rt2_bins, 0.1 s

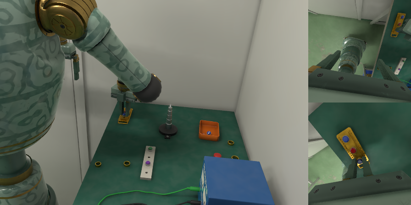R 406 -264 35, 0 1 -100, -18 -98 -1, 17. L 280 -55 238, 0 0 -100, 0 -100 0, 110. Base. Camera -613 -570 673, 86 15 -48, 20 -98 6

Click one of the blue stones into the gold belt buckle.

0 128 128 127 128 128 128 254 128 128 128 128 128 128 0 128 128 128
